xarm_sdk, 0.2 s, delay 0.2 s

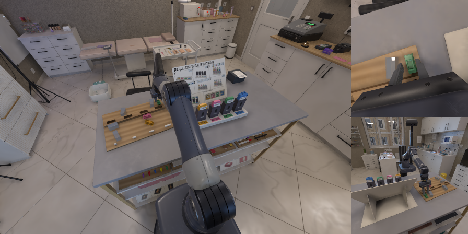R 782 6 931, 34 3 -94, 9 -100 0, 35. Base. Head -18 48. Camera 17 128 1575, 64 -21 -74, -32 -95 0
arm.set_servo_cartesian([782.1, 6.5, 931.2, -179.8, -20.1, 5.2])
arm.set_gripper_position(271)
base.move(0.0, 0.0, 0.0)
head.move(-18.5, 47.6)

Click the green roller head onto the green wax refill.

arm.set_servo_cartesian([782.4, 5.8, 919.8, -179.8, -20.1, 5.1])
